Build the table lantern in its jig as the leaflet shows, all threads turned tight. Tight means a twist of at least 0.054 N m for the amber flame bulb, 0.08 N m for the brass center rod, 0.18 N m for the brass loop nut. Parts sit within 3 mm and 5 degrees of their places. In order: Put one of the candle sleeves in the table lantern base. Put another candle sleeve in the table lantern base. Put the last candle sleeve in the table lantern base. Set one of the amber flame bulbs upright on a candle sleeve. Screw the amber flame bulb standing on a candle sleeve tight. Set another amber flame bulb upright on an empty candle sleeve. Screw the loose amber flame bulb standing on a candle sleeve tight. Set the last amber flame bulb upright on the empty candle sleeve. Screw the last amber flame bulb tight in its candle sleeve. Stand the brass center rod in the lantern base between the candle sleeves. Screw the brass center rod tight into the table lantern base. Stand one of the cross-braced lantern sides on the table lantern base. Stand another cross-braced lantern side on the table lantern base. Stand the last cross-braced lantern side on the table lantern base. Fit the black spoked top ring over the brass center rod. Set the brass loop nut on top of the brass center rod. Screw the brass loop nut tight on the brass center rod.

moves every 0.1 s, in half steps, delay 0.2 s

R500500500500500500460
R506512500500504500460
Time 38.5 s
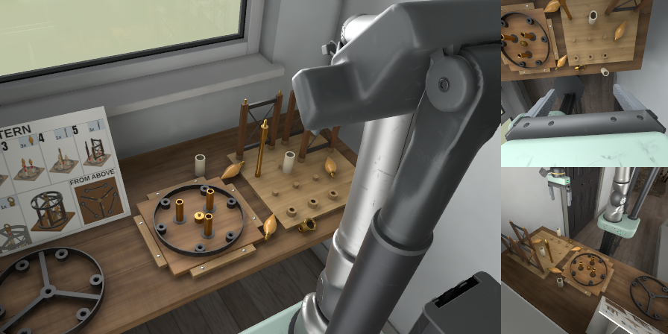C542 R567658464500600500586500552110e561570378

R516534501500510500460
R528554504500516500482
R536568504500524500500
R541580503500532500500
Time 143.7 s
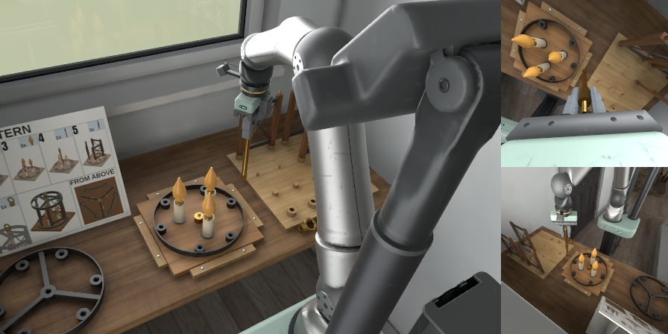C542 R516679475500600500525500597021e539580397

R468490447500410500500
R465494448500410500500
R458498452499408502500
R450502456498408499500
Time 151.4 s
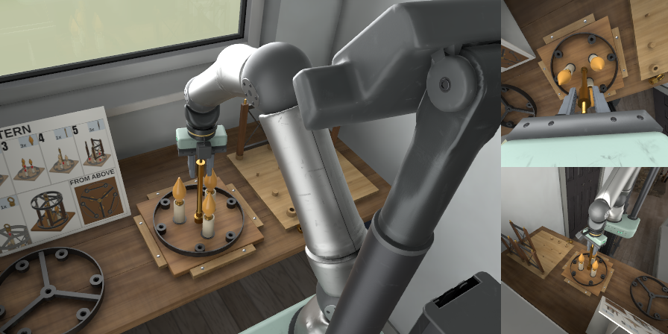C542 R489694454500600500590500544031e521582388

R500500500500392500500
R500500500500392500500
R500500500500394500500
R500500500500392500500
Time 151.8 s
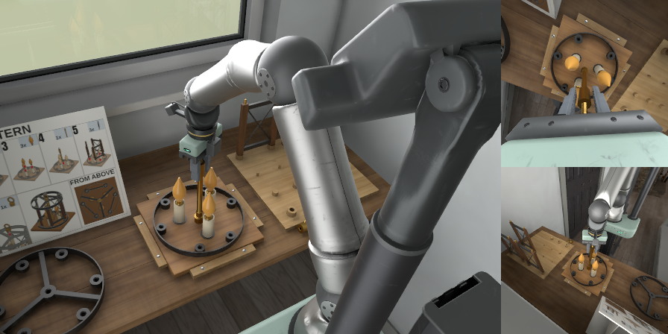C542 R489694454500600500530500595031e527581391

R500500500500392500500e516498511
R500500500499394502500
R500500500500392500500
R502500501500392500500
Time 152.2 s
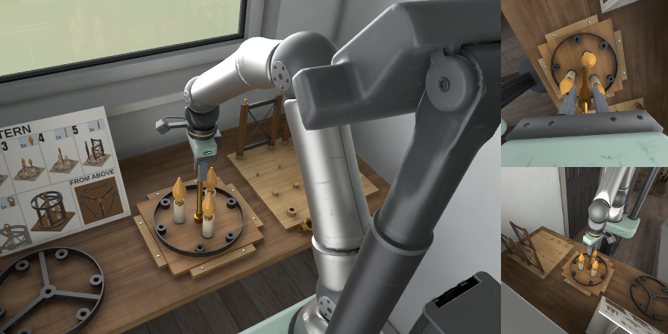C542 R489694454500600500451500587031e531581394

R498500499500394500500
R500500500500392500500
R500500500500392500500
R500500500500394500500
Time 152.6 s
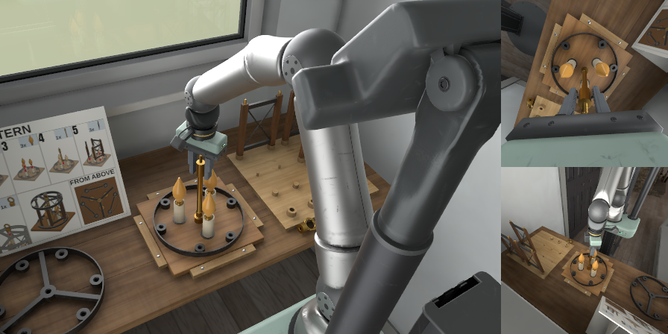C542 R489694454500600500403500524031e535581398

R500502500500396500500
R500502500499416502500
R501502498498440499500e541510533
R501500498500458500500e554516543
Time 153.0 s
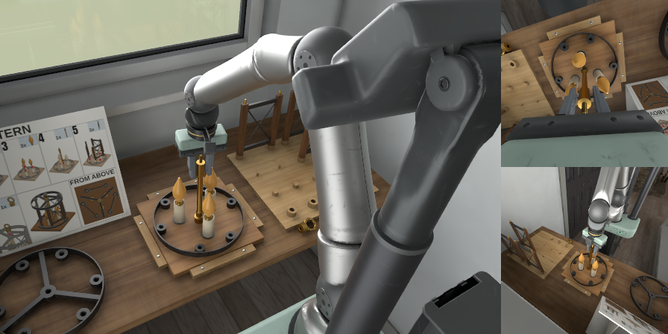C542 R489694454500600500415500448031e540582401

R501498502499478502500
hold
R498500499500500500500
R502500501500502500470
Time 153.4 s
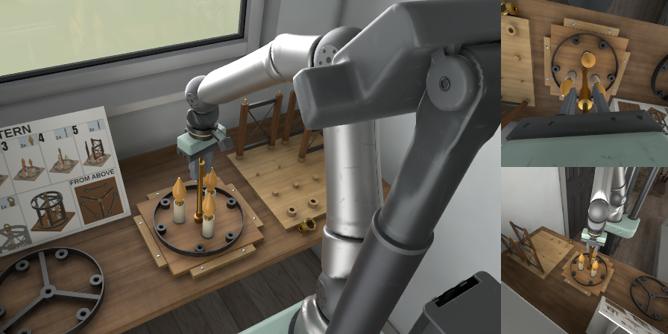C542 R489694453500600499431499428031e547584407

R500500500
hold
R500500500500500500500
hold
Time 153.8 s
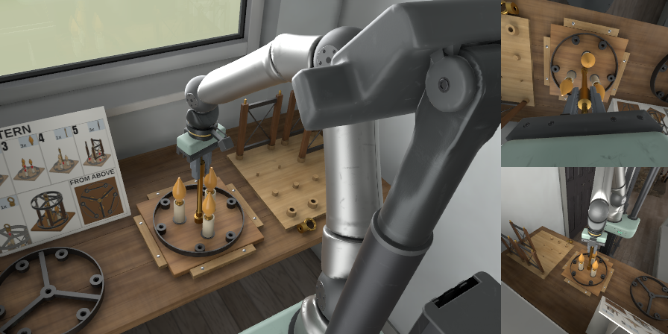C542 R489694453500600500431500428021e547584407

hold
R500500500500528500500e508504509
R500500500500560500500
R500500500500584500500
R500500500500598500500
R500500500500606500500
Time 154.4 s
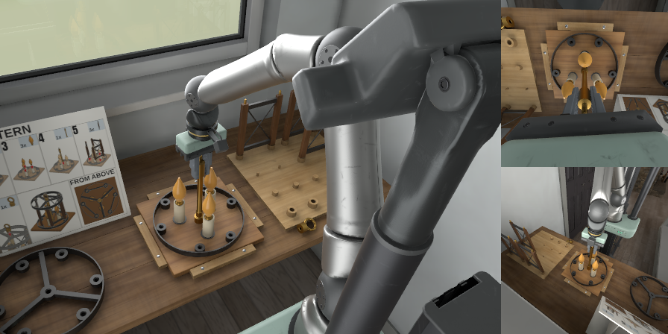C542 R489694453500600500412500452021e546583406

R500500500500608500500
R500500500500608500500
R500500500500606500500
R500500500500606500500
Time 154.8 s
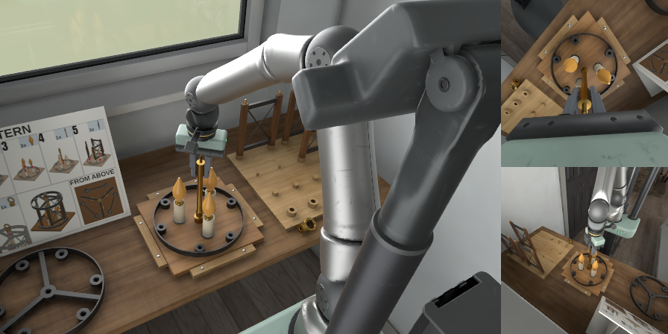C542 R489694453500600500404500529021e541582402

R502500501498608499500
R502500501498608499500
R502500501500608500500
R502500501501608498500
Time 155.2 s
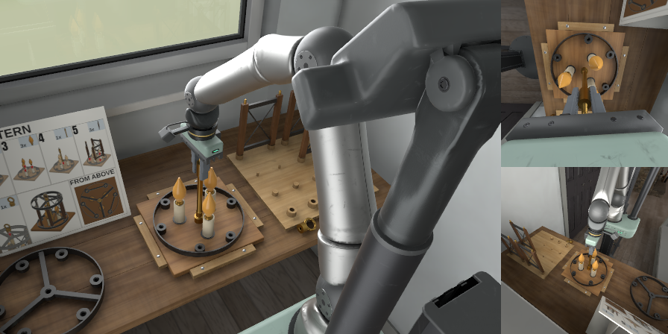C542 R489694453500600500456500590021e537581399

R502500501498608499500
R502500501498608499500
R501500498498606499500
R501500498498606499500
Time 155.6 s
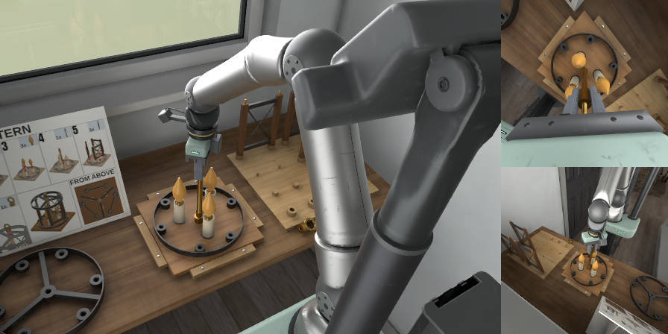C542 R489694454500600500536500593021e532581396

R501500498498608499500
R501500498498608499500
R501500498498608499500
R501500498498608499500
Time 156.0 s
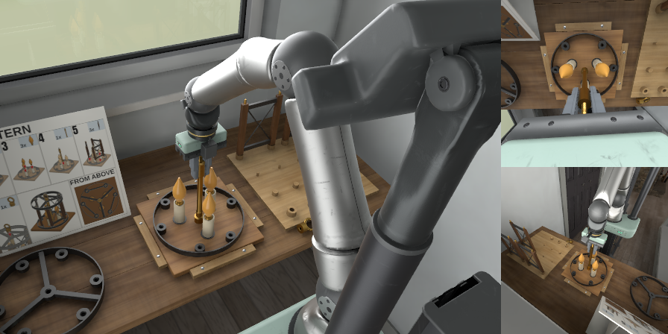C542 R489694454500600500592500538021e528581393

R501500498498606499500
R501500498498606499500
R500500500498608499500
R500500500500608500500
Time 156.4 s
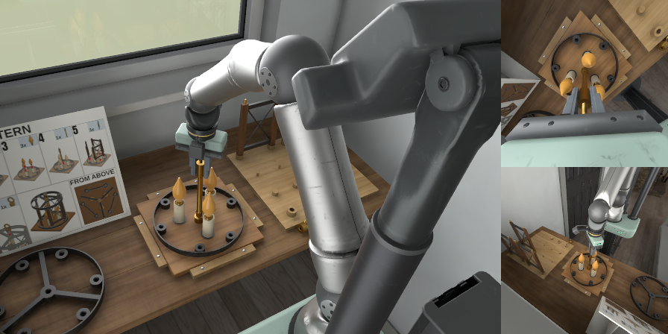C542 R489694454500600500591500459021e524582390

R501500498500608500500
R500500500500608500500
R500500500498606499500
R500500500498606499500
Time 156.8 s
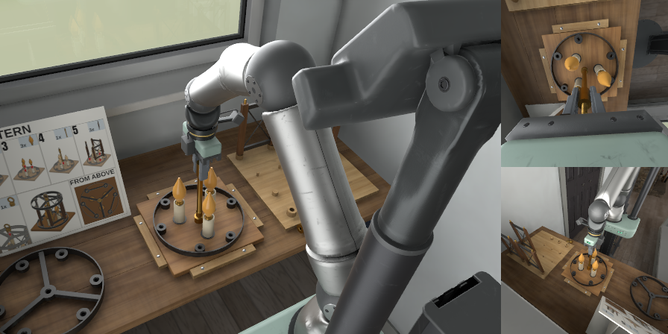C542 R489694454500600500532500405021e519583386

R500500500500608500500e462512479
R500500500498608499500
R500500500498604499500
R500500500498590499500
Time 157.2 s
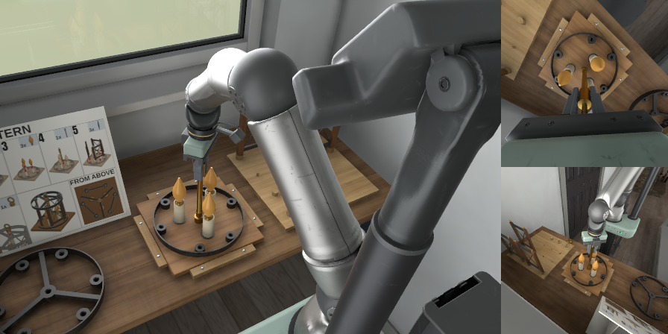C542 R489695454500600500453500412021e511585382

R500500500498570499500
R500500500498540499500
R500500500498514499510
hold
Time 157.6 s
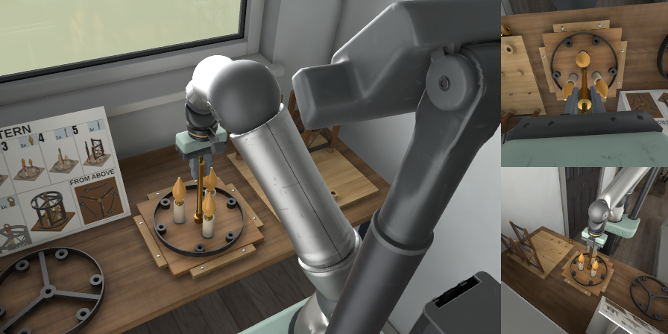C542 R489695453500600500411500455021e507587379

R500500500500498500500
hold
R500500500500494500500
R500500500500472500500
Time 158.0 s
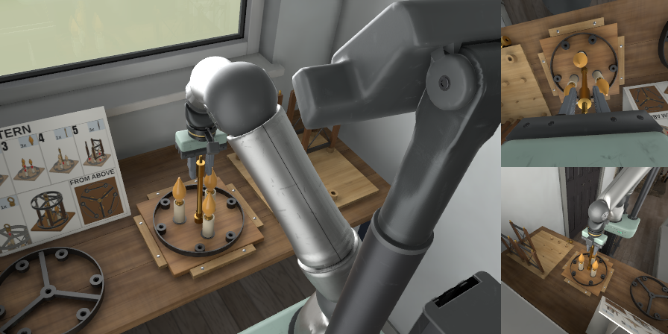C542 R489694454500600500410500457031e507587379

R500500500500444500500
R500500500500418500500
R500500500500402500500
R500500500500394500500
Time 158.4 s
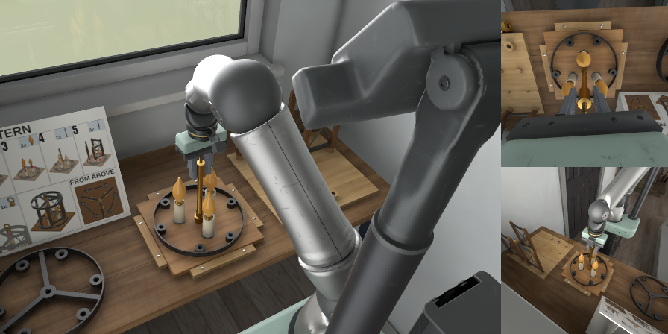C542 R489695454500600500427500432031e510586381

R500500500500392500500
R500500500500392500500
R500500500500394500500
R500500500500394500500
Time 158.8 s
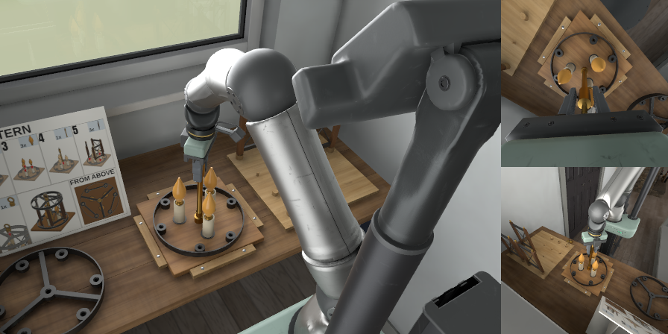C542 R489695454500600500498500400031e516583385

R500500500500392500500
R500500500499392502500
R500500500498394501500
R502500501500394500500
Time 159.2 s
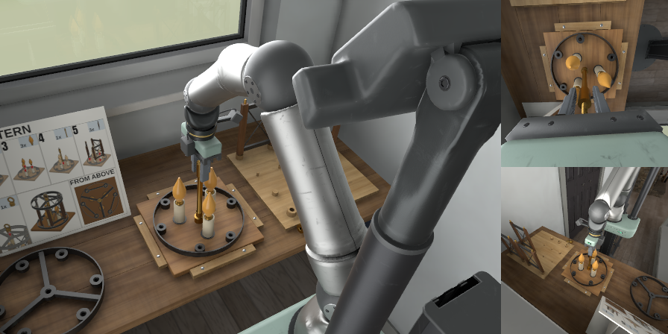C542 R489695454500600500572500430031e522582389

R500500500500392500500
R501500498500392500500
R500500500500392500500
R500500500500392500500
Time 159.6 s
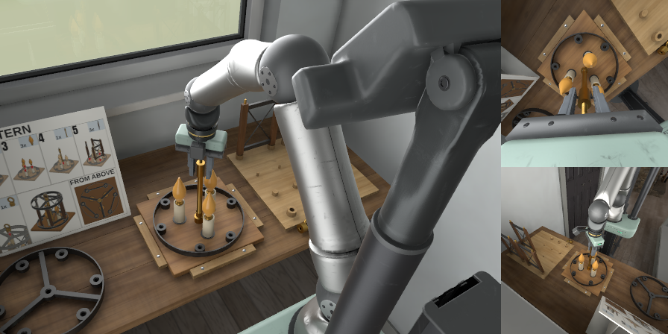C542 R489695453500600499600500504031e527581392

R500500500500394500500
R500500500500394500500
R500498500500392500500e516500509
R500500500500392500500
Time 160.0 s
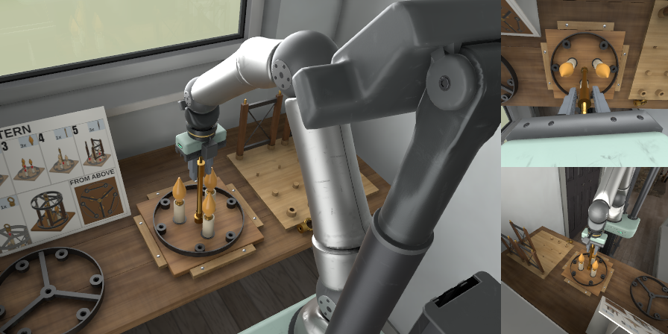C542 R489695453500600500566500576031e531581395

R500500500500392500500
R500500500499392502500
R500500500499392502500
R500500500500394500500
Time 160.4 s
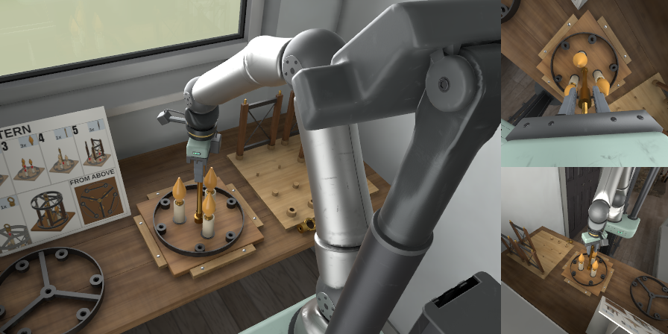C542 R489694453500600500489500599031e536581398

R500500500500394500500
R500500500500392500500
R502502501500392500500
R500502500500392500500
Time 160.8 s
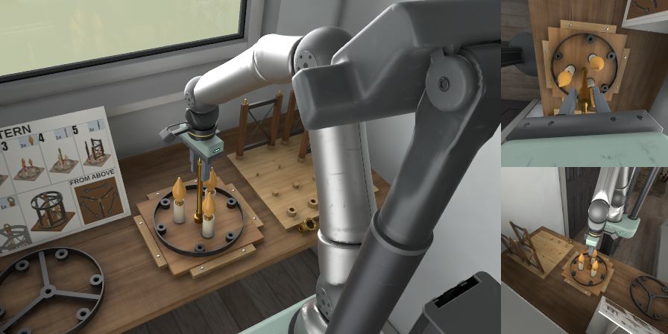C542 R489694453500600499420500560031e540582402

R500500500500392500500
R500498500499394502500
R500500500499396502500
R500502500500410500500
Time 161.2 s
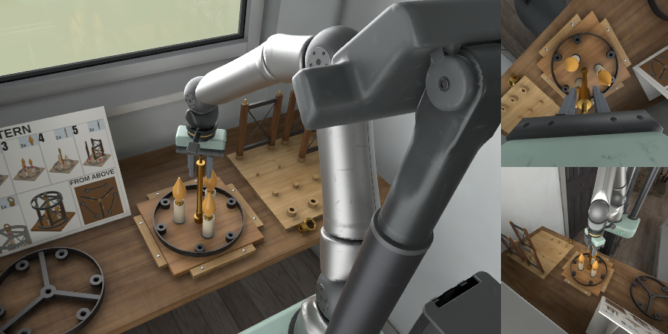C542 R489694453500600500401500483031e545583406

R500500500500430500500e524510519
R500500500500460500500
hold
hold
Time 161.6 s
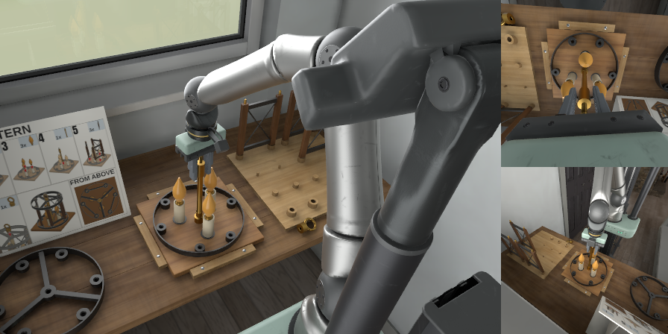C542 R489694454500600499429500430031e550585409

hold
R500500500500500500470
hold
hold
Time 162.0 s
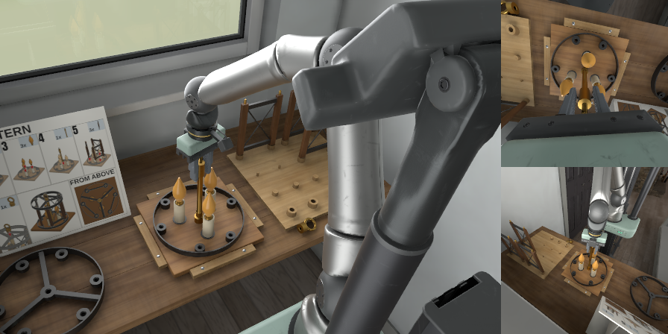C542 R489695454500600500431500428029e550585410

hold
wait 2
R500500500500528500500
R500500500500560500500
R500500500500584500500
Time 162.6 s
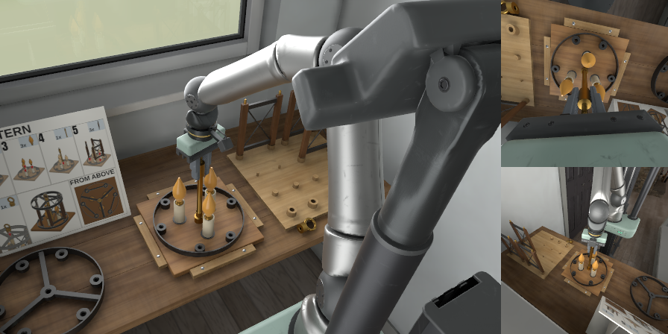C542 R489695454500600500425500434021e549585409

R500500500500600500500
R500500500500606500500
R500500500500606500500
R500500500500606500500
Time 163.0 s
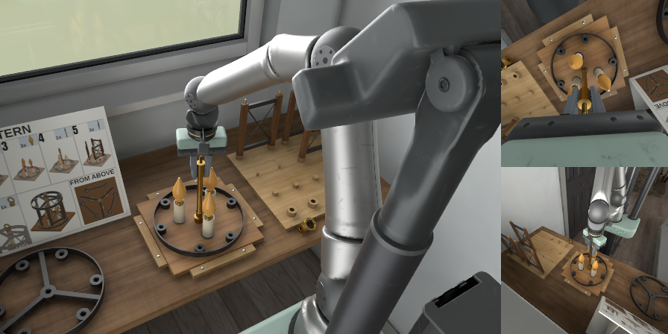C542 R489695453500600499400500499021e544583405

R500500500500608500500
R500500500500608500500
R500500500500608500500
R500500500500608500500
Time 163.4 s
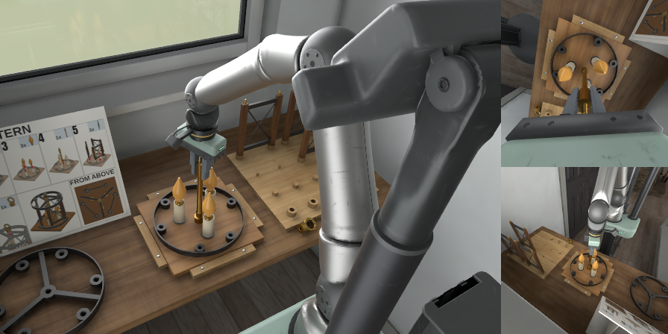C542 R489695453500600500431500572021e540582401

R500500500500608500500
R500500500499608498500
R500500500498608499500
R502500501500606500500
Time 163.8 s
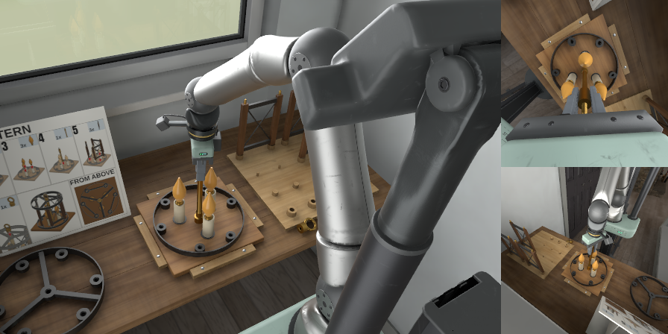C542 R489695454500600500506500600021e535581398

R500500500498606499500
R500500500498608499500
R501500498498608499500
R501500498498608499500
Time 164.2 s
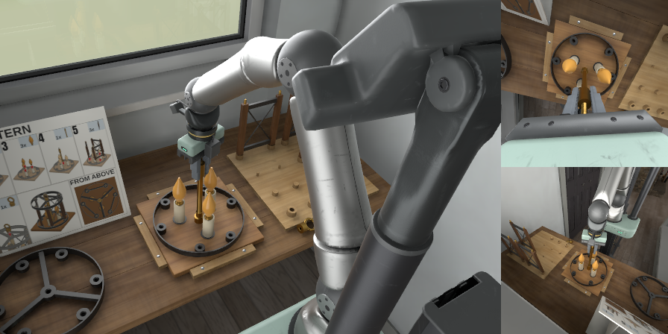C542 R489695454500600500576500564021e531581395

R501500498498608499500
R500500500498608499500
R500500500498608499500
R500500500500606500500
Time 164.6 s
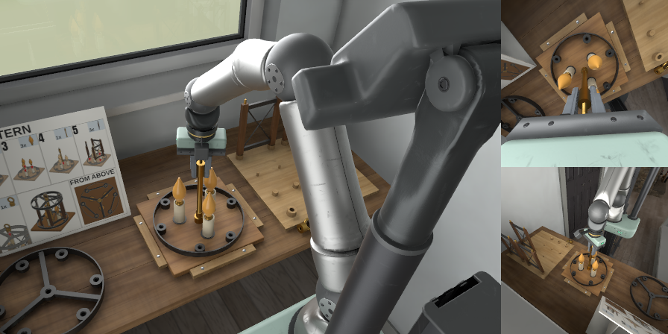C542 R489695454500600500599500488021e526581392

R500498500500608500500
R500498500500608500500
R500500500500608500500
R500500500500608500500
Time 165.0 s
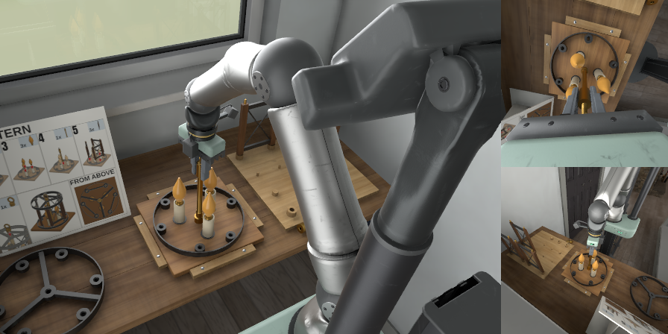C542 R489695454500600500559500419021e522582389

R500500500498606499500
R500500500498606499500
R500500500500608500500
R500500500500608500500
